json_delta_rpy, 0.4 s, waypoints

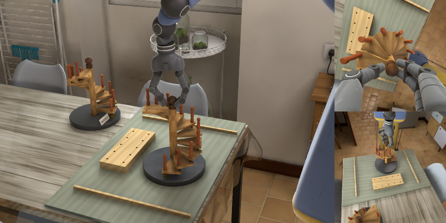R 698 -22 1044, -6 -1 -100, -86 -51 6, 27, tips 0 -25 176, 15 24 178, -15 24 178. Base. Camera -166 1087 1735, 55 -69 -46, -79 -61 -3

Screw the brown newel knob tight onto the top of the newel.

{"arm": {"position": {"x": -3.3, "y": 1.6, "z": 0.5}, "rotation": {"roll": -0.3, "pitch": -0.2, "yaw": 48.8}, "grip": 0.17, "thumb": {"thumb_x": 0.0, "thumb_y": -0.1, "thumb_z": 0.0}, "index": {"index_x": 0.0, "index_y": -0.4, "index_z": 0.3}, "middle": {"middle_x": 0.0, "middle_y": 0.1, "middle_z": -0.1}}, "base": {"forward": 0.0, "left": 0.1, "turn_left": 0.0}}
